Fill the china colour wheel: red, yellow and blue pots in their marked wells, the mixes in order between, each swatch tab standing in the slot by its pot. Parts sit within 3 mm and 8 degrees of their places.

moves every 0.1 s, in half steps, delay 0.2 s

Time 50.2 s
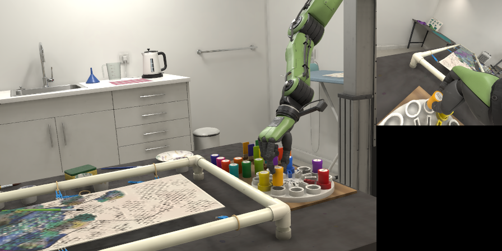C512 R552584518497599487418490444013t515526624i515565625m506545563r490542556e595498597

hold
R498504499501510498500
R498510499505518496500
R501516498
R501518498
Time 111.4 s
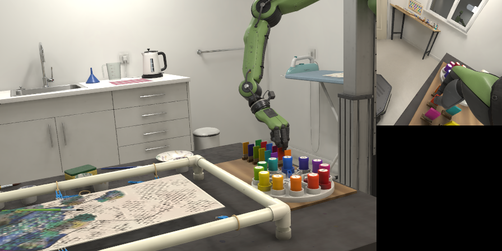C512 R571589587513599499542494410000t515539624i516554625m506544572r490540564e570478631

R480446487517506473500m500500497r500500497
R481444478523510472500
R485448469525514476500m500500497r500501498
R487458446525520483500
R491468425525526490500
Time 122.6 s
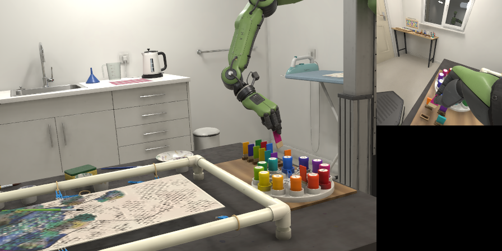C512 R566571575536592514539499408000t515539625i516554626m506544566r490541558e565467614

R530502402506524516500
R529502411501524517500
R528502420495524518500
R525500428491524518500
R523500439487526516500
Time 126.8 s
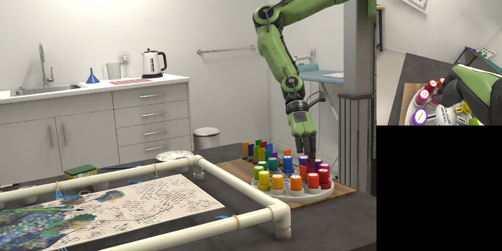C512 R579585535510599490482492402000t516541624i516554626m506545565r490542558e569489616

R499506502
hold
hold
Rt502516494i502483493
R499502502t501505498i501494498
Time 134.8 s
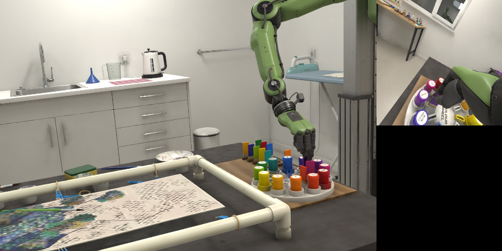C512 R579585542510599491527488404000t515540624i516553625m507545564r490542557e567484615

hold
R499504502
hold
Rt503515495i503485494
Rt501505498i501495498
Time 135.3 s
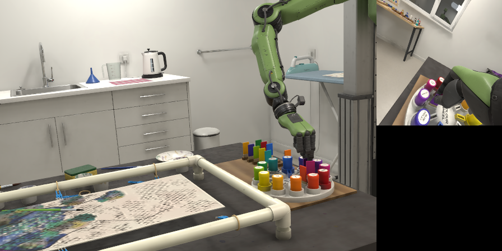C512 R579586542510599489526486404000t515540624i516553625m507545563r490542556e568486616

Rt500499500i500501500
Rt500498500i499502500
R502500501t500497500i499503500
R502496501502498501500t500496500i499503500
R502494501t500495500i499505500m500500502r500499504
R500488500502494497500m500499507r500498506
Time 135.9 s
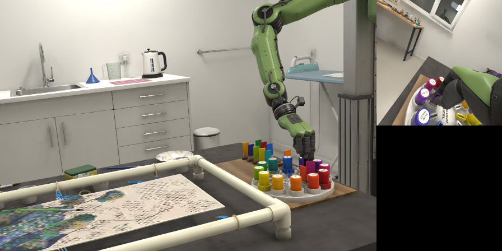C512 R578586542510599489526487404000t515537624i516557626m507545563r490542556e568486616

R497482501503488492500m500499505r500498506
R488476511506482487500r500499505
R479474529510480485500m500499504r500500504
R466480552513482484500
R457486570514484485500
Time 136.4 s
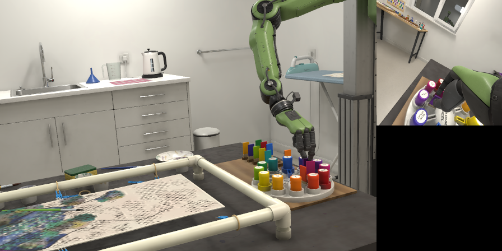C512 R577582544517598494534488407004t515533624i515561626m507544569r490540564e565479611

R451492583511488486500m499501502
R449496591509492487500
R449498593506496490500
R449498593504498493500m500500501
R451498595502500497500
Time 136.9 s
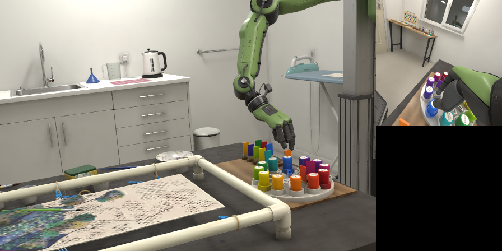C512 R566579565529596505543492410004t515533624i515561626m506543574r490540566e565478614

R451498595502502501500
R455504592500506504500
R460512584500510507500
R472520563497512508500
R484522540495510508500
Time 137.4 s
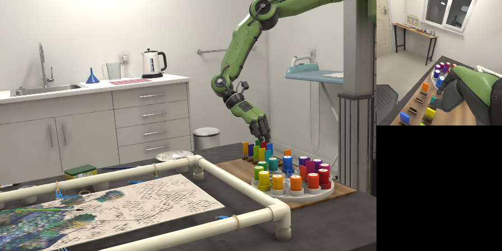C512 R553580589530595505541492409004t515533624i515561626m506543574r490540566e567482624

R495516516496506507500
hold
R501500498
hold
R500502500t500503500i501495500
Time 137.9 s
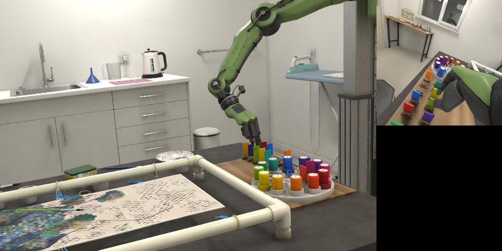C512 R550584596525597501536492407004t515533624i515561626m506543574r490540566e569485628

R502512501500502504500t500504500i501494500
R502522501499504509500t500504500i501493500
R502524501499506509500t500504500i501493499
R500520500499504509500t500504500
R502512501t500501500i500498499
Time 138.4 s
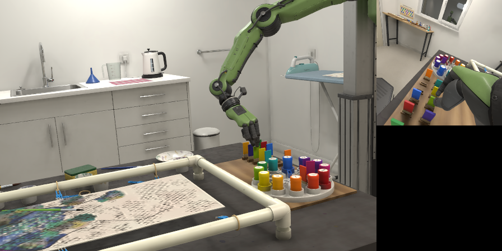C512 R550587596522598501535493406000t515537624i516555626m506543574r490540566e570486630

Rt501505498i501494498m500500498r500500499
Rt501506498i501493498m500500497r500500497
R500496500t501507498m500500497
R497480498502500494500m500500497r500500497
R493460493506498487500m500500497r500500497
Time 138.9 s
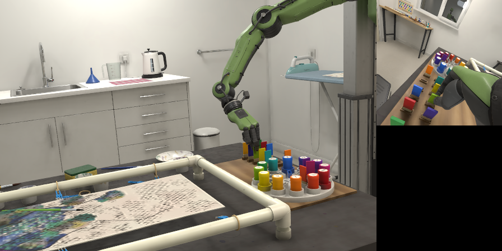C512 R550589596519598500534494406000t515537624i517552626m506543572r490540564e570487630

R486440481513496480500m500500497
R485428464517496478500m500500497r500501497
R489438436516502482500
R496454410512508489500m500501498
R501472396506514494500
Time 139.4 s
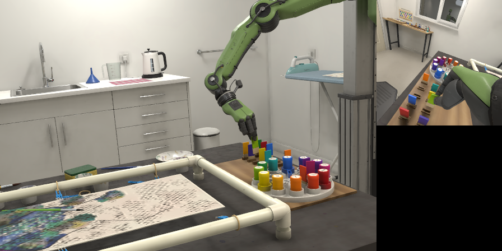C512 R547576591532594510535497406000t515538624i517552626m506543567r490541559e566479620

R501484391506518499500
R504492391503522502500
R505496389503524507500
R508500391499526509500
R509504397497526512500
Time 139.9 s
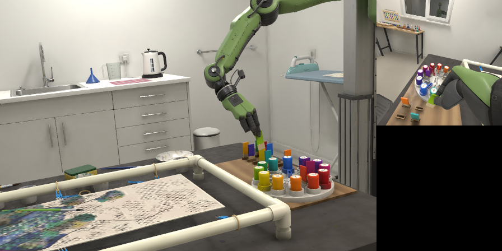C512 R547570563537593510520503402000t515538624i517552626m506544566r490541559e565475608

R510510407493528515500
R511518424492528516500
R511530453492528516500
R509540479493526515500
R508540495494522513500
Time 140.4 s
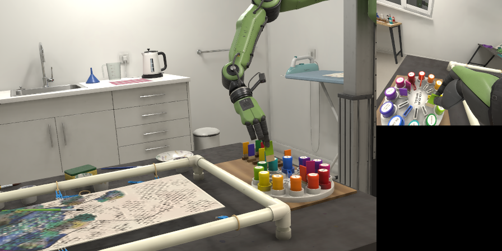C512 R550573539527596499496500400000t515538624i517552626m506544566r490541559e565475605

R506530502496516509500
R503516502497510505500
R502506501
hold
hold
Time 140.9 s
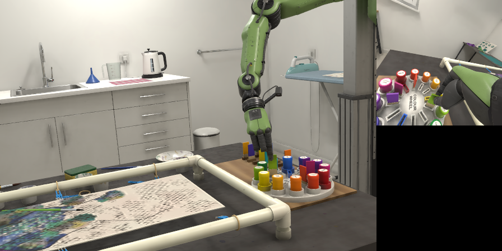C512 R551580538518598492481495402000t515538624i517552626m506544566r490541559e566481609

R500506500499504502500
R500512500497508501500
R502514501496506502500
R501514503496502502500
hold
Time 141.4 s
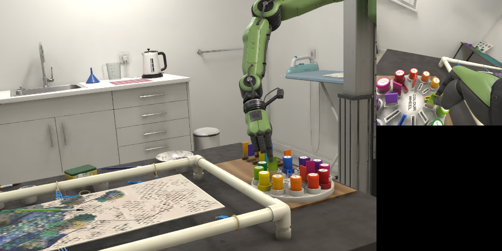C512 R551582538517598490477494403000t515538624i517552626m506544566r490541559e567483611

R500504500
R500502500500500500500
hold
Rt502509497i501492497
R502502501t502515494i502486494
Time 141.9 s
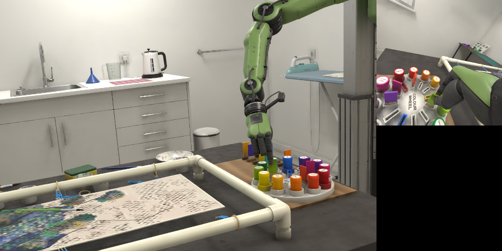C512 R551583538516598488477492403000t515538624i517552626m506544566r490541559e567485612

R502504501499502502500t503520492i503481492m500500499r500501499
R502508501496502502500m500500498r500501498
R501512503496502502500m500500498
R501516503496502502500i502480491m500501498
R501516503496502502500r500501499
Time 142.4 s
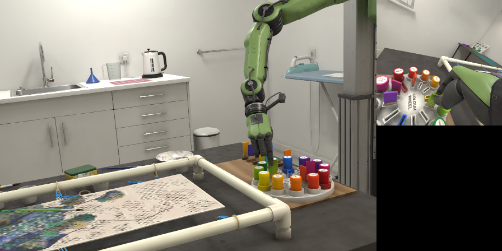C512 R551584538515598487476490403000t516539624i519552626m506544565r490542557e568487613

R500512500
hold
hold
R501508503t503514495i503485494
R501510503t501505498i501495498
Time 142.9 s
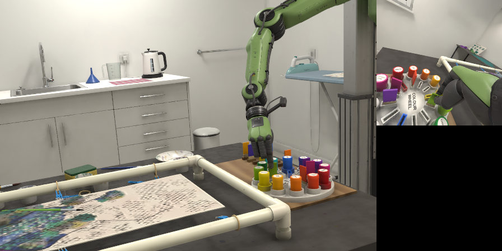C512 R551586538513598484475488404000t515540624i516552626m506545563r490543556e569490614

Rt500499500i499501500
Rt499497500i498501499
R501500503t500496500i499502499
R501494503t500496500i500504500
R500486500501494498500t500494500i499508500m500498504r500498504
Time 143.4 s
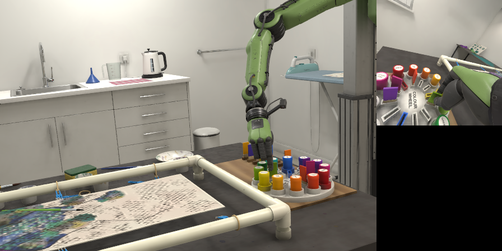C512 R551587538514598485475488404000t515536624i516554625m506545563r490543556e569491615

R500480500499486497500t500497500i499506500m500499504r500499505
R498472503500478496500t500499501m500499507r500499505
R498464511503474495500i500501500m500500504r500499505
R499470531505470492500r500499504
R501478550509468489500m500500502r500499504
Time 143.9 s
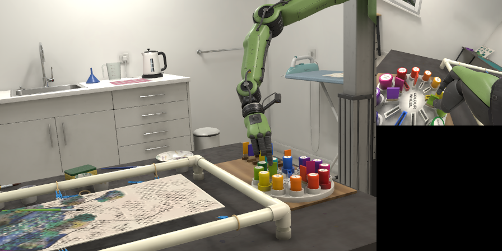C512 R551581539519598488489490401005t515532624i515562625m506544570r490541562e567484612

R499486571509466489500m500500502
R502492582506466490500m500500502
R503496592505466492500m500500502
R504496598503468495500m500500502
R504498600499468497500m500500502
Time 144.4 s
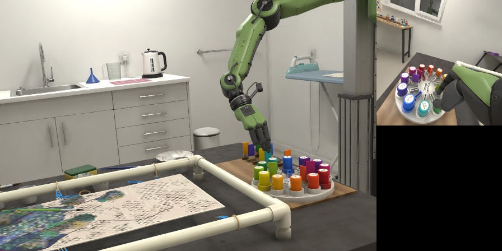C512 R551578558528596501518496402005t515533625i516562625m506544572r490540566e566480612

R506500601497470498500
R508510595496476502500
R507518585494482506500
R508524562493490507500
R507524538492494509500
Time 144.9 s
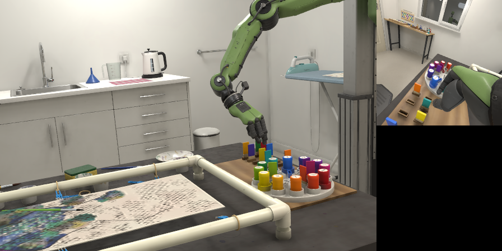C512 R552580583527596505541493409005t515533625i516562625m506544574r490540566e566481621

R505514515496498507500
hold
R501500498
R500500500
R500502500t500505500i500496500
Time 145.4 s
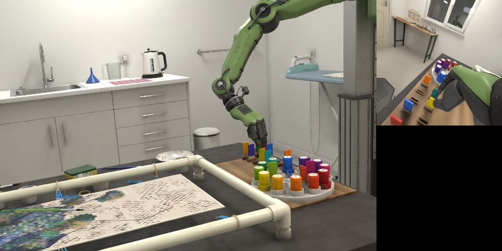C512 R553584588523597502544492410005t515533625i516562625m506544574r490540566e568483624

R502512501498502506500t500506500
R503524502496504509500t500506500i500495500
R503524502496506509500t500506500i500495500
R502520501497506508500t500505500i500495500
Rt500502499
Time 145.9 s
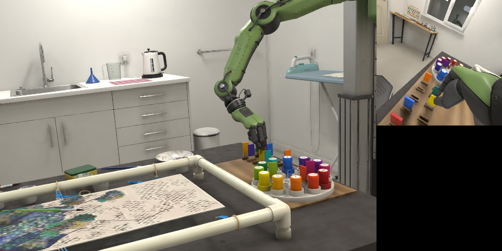C512 R553587588518598500542492409000t515539625i516557626m506544574r490540566e569484627

Rt501506498i501495498m500500499r500500499
Rt501508497i501493497m500500497r500500497
R500498500t501510497i501493497
R497484498503496495500m500500497r500500497
R493464496505492489500t500508498i501492498m500500497r500500497
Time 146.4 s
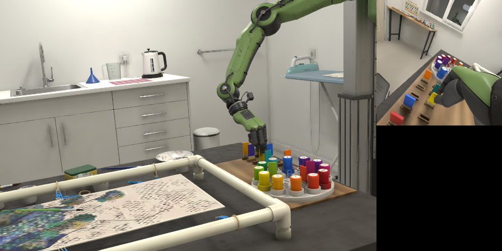C512 R553589588516599499541493409000t515541625i516556626m506544572r490541564e569485627

R489440488509488482500m500500497r500500497
R485424479511486479500
R486422455513488480500m500500497r500501498
R490430434510492485500
R496450414505498492500
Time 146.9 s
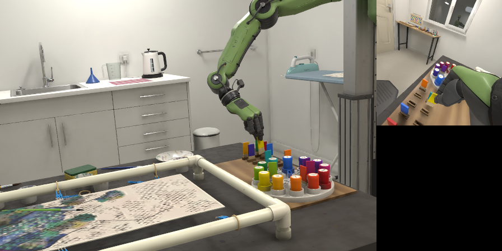C512 R550573584530595509548493412000t514541625i516555626m506544568r490541560e565477617

R502468404500504500500
R504484398497508505500
R506490399495510508500
R507494397494512513500
R508494398493514515500
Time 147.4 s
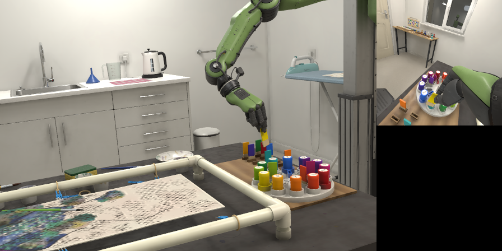C512 R550565559530595509545494411000t514541625i516555626m506544566r490542559e564473605

R507492400493514515500
R507490407493514515500t502508497m500501499r500501499
R507490426491512513500
R505492448494510510500
R503494473
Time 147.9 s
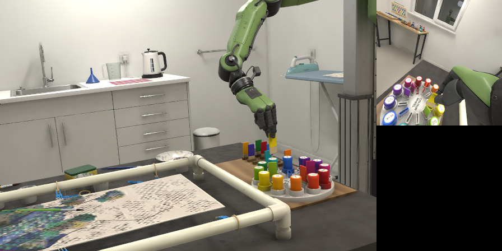C512 R552563534518598500535494407000t515541625i516555626m506545566r490542558e565469597

R501498491
hold
hold
R501502503496502500500
R501506506
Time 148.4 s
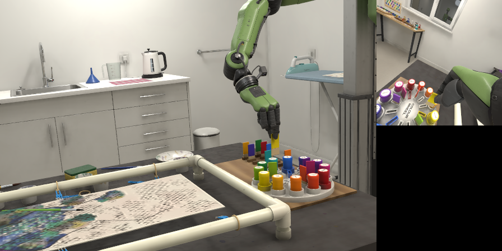C512 R552563531516599499533493406000t515541625i516555626m506545565r490543558e565468596

R502506504497502498500
hold
hold
hold
hold
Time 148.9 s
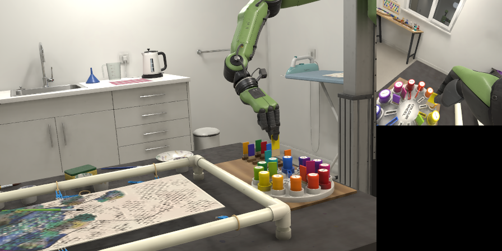C512 R552564531517598496532491406000t515541625i516555626m506545565r490543558e565470598

R501508503e500508500
R499524502e500524500
R500542500e499540502
R499554497e501548503
R499558497e500552504
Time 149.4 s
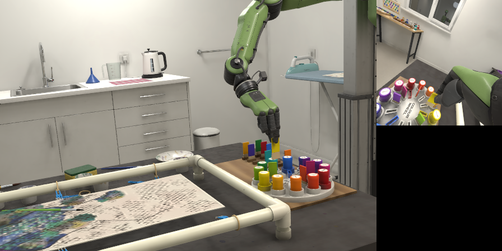C512 R552568532517598496532491406000t515541625i516555626m506545565r490543558e565475598

R500556500e500550504
R500552500e501548503
R499542497e499544497
R498528496e500532496
hold
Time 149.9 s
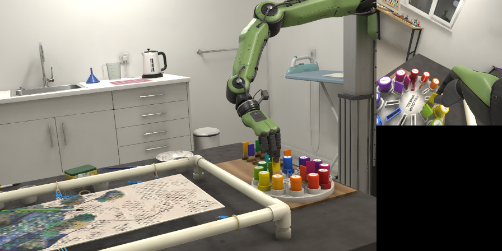C512 R552582532517599496531491405000t515541625i516555626m506545565r490543558e565488598

hold
hold
hold
hold
R500502500t502509497i502490496
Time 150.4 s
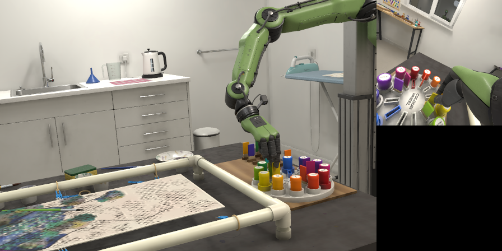C512 R552583531517598496532491406000t515541625i516555626m506545565r490543558e565490598

R500504500499502502500t503516494i503484493
R502508501t503521492i504479491m500500499r500500499
R503510502498502503500m500500498
R502512501498502503500i504480491r499500498
R502510501498502503500
R502506501
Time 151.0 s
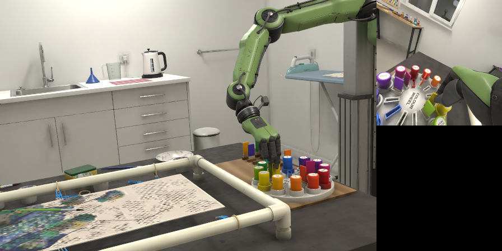C512 R552585531515599495530490405000t515542625i516554626m507545564r490543557e565491599

hold
hold
R502506501499502502500t505528486i506472485m500500499
R502508501t505530485i506470484r500501500
R502510501499502502500t505530485
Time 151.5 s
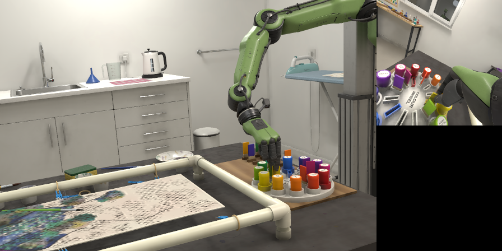C512 R552586531514599494530490405000t515542624i516554625m507545563r489542556e565491599

R502512501501502503500
R502512501501502503500
hold
Rt504531485
hold
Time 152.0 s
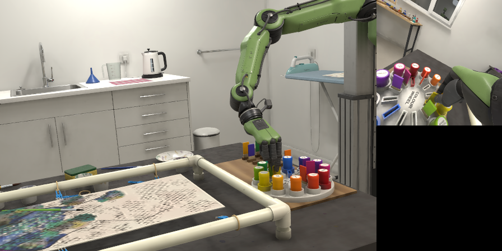C512 R552586531512599493529490405000t515543624i517554626m507545563r489543556e565492600

Rt503524490i504477489
Rt501508497i501492497
R501510503t500499500i500501500
R500504500501500498500t500498500i500502500
R500496500t501497500i500502500
Rt500496500i499503500
Rt500492499i499505499m500498503r500498504
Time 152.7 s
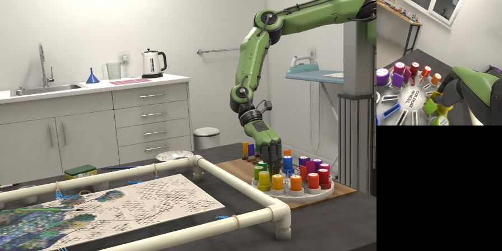C512 R552587531513599493529490405000t515540625i516557626m507545563r489543556e565492600

Rt500494500i499503500m500497505r501497506
R501500498m500500506r501497507
Rm500500504r500499505
R500496500r500500504
R502486501m500500502e500488500
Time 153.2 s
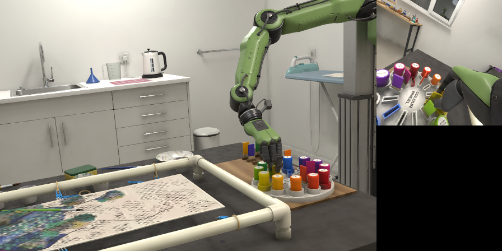C512 R552586531513599493529490405005t515533624i515561626m507543568r490540563e565491600

R502472501m500500502e500474500
R502458501m500500502e500460500
R502446501m500500502e499452497
R502438501m500500502e500448493
R502442501500500500500m499500502e500450496
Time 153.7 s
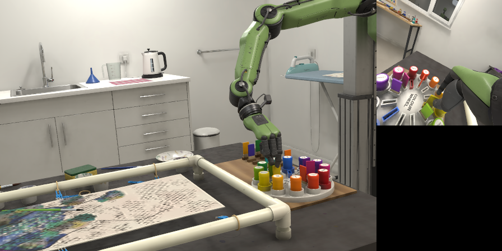C512 R552580531513599493529490405005t515532625i515561626m507543572r490540566e565483599

R501448503m499501502e500454500
R502450504e500454500
R502450504e500454500
R503450502e500454500
R503450502e500454500
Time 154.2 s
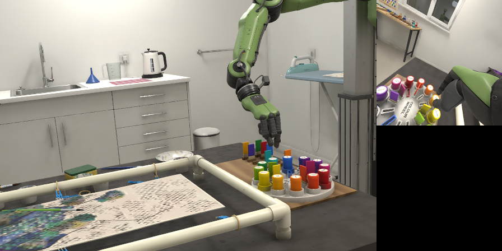C512 R552566531514599494529490405005t515532625i515561626m506544574r490540566e565470599

R503450502e500454500
R503452502e500456500
R503462502e500458504
R502474504e500472504
hold
